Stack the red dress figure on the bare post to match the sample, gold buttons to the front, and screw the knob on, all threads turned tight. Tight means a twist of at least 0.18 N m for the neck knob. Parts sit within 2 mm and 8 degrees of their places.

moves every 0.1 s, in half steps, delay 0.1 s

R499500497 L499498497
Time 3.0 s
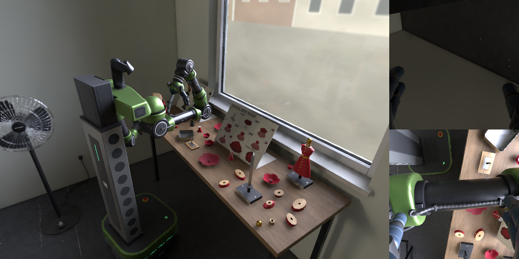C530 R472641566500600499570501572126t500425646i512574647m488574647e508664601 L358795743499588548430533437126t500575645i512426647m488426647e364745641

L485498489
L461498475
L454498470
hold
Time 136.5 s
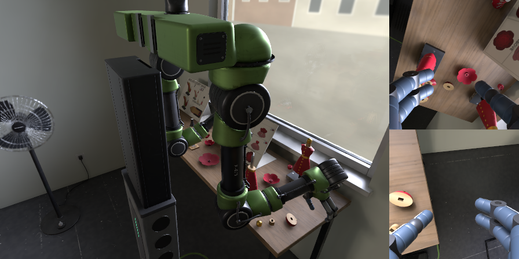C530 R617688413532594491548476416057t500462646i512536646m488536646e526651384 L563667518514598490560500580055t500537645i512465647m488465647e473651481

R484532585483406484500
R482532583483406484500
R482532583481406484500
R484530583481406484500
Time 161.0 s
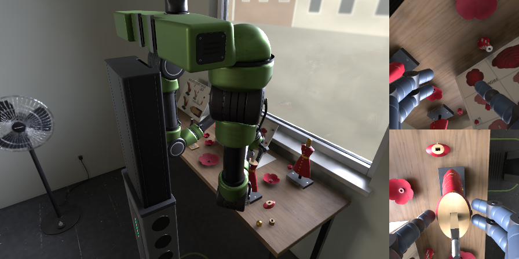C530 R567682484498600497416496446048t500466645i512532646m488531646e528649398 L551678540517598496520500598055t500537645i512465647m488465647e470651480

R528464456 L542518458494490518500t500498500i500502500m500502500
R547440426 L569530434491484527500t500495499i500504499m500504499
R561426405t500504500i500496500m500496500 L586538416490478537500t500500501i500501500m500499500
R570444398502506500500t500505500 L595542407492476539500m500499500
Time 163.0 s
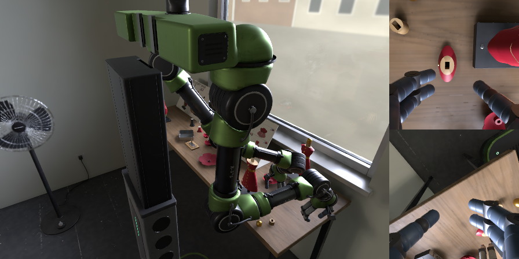C530 R617701417498598518400499494039t500471645i512527647m488528647e517650381 L591717467492600498455498589051t500535646i512467646m488467646e525633470

hold
hold
hold
hold
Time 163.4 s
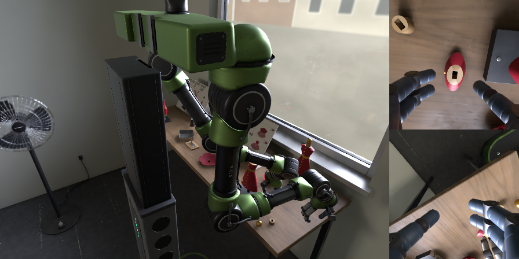C530 R617701416499599517400500494039t500471645i512527647m488528647e518650382 L589721464501600498449502586051t500535646i512467646m488467646e518637469

hold
hold
hold
R496498504 L496498502
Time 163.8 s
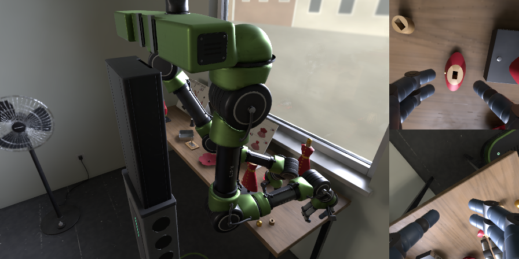C530 R617701416499599517400500494039t500471645i512527647m488528647e518650382 L589721464501600498449502586051t500535646i512467646m488467646e518637469

R496498504 L496500502
hold
hold
L498498502
hold
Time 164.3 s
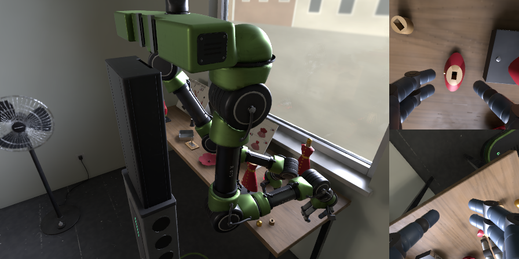C530 R617701417499599517400500494039t500471645i512527647m488528647e518650382 L589722465501600498449502586051t500535646i512467646m488467646e518637469

hold
L498522500500502500500
L500544500500506500500
L500556500
L500550500
L498536500
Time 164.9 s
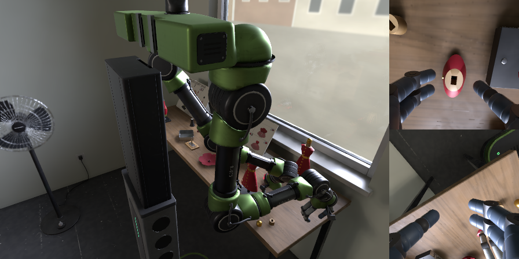C530 R617701417499599517400500494039t500471645i512527647m488528647e518650381 L589727465501600498451502587051t500535646i512467646m488467646e521635468

L496520500t500499499
L496510504t500495499i500503500m500503500
Lt500490498i500506499m500507499
L496502504t500485497i500510498m500511498
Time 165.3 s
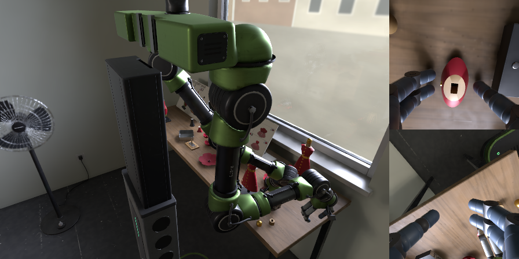C530 R617701417499599517400500494039t500471645i512527647m488528647e518650382 L590732465501600498451502587050t500534645i512468646m488467646e525633468

Lt500485497i500510498m500510498
Lt500506502i500497501m500497501
Lt500504502i500498501m500499501
L496500502t500497500i500503500m500504500
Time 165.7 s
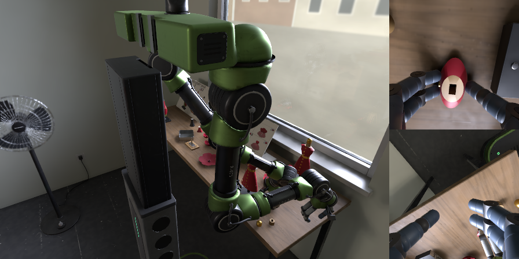C530 R617701417499599517400500494039t500471645i512527647m488528647e518650382 L589732465501600498451502587032t500523643i512475645m488474645e524633468

Lt500490497i500509498m500509498
Lt500488497i500510498m500510498
Lt500489497i500509498m500509498
Lm500509498
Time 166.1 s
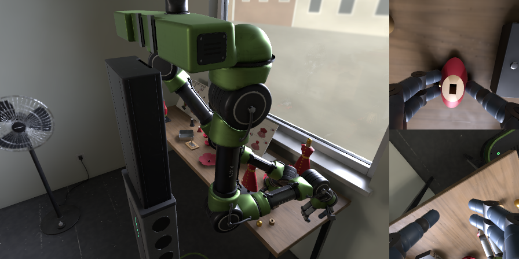C530 R617701417499599517400500494039t500471645i512527647m488528647e518650381 L589732465501600498451502587030t500523644i512476645m488476646e524633468

hold
Lt500489497m500509498
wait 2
L500474500499512506500
L504444502499524510500
L508406503500540516500
L503382506500552520500
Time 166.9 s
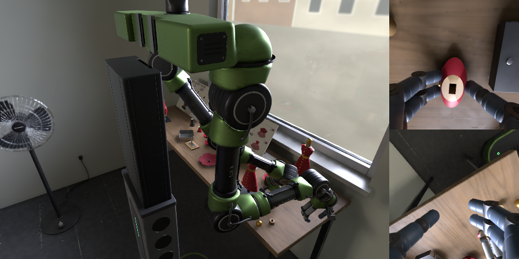C530 R617701417499599517400500494039t500471645i512527647m488528647e518650382 L590729465498600498456501590029t500522644i512476646m488476646e523634468

L501366508500562520500
L497358510498566520500
L493354511498568518500
L489352515496568516500
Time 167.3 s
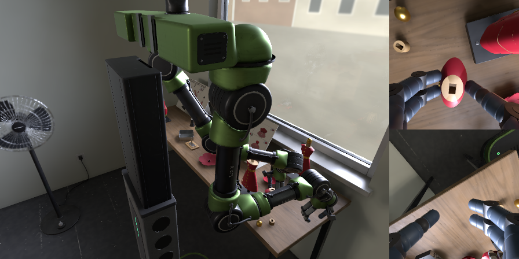C530 R617701417499599517400500494039t500471645i512527647m488528647e518650381 L591708466487599500488498599029t500522644i512476646m488476646e517638469

L482354518496572516500
L478354522497574514500
L469358525497578514500
L461362530495578510500
